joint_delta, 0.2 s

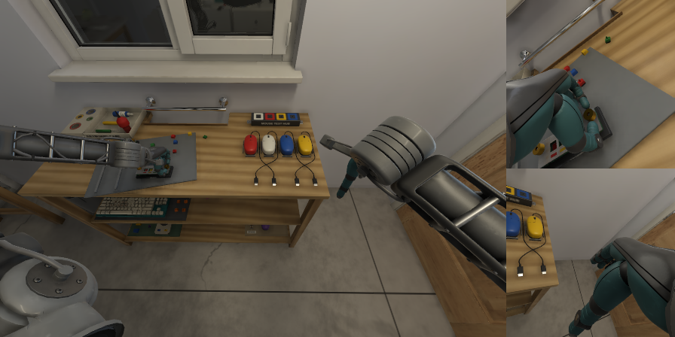R joints 97 16 -84 90 -119 87 -106, 578 39 236, 0 0 -100, 100 0 0, 96, tips 15 -12 123, 21 106 124, 4 106 125, -13 107 122. L joints 24 119 -66 121 40 -30 94, 337 607 27, 0 -1 -100, -76 -65 1, 14, tips 17 -26 107, 17 -67 108, 6 -43 74, -10 -40 66. Torso joints 389. Camera 216 49 625, 46 40 -80, 66 -76 0

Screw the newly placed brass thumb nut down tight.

L529425551506571212674501t500500500i500500500m500500500r500500500
